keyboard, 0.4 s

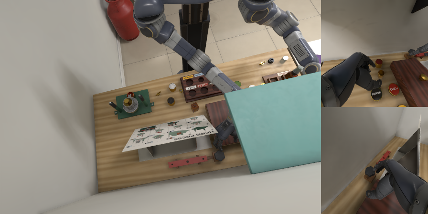R 193 887 87, 23 85 -47, -90 0 -43, 67, tips 15 6 124, 24 88 125, 6 88 125, -10 40 66, -21 39 59. L 436 873 218, -62 77 -17, -26 0 97, 29, tips 16 -16 125, 15 -77 126, 6 -44 74, -10 -40 66, -21 -39 59. Base. Camera 999, -15 94 31, 99 16 0

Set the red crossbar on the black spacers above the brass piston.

R> a23 f12 s32 i3 j2
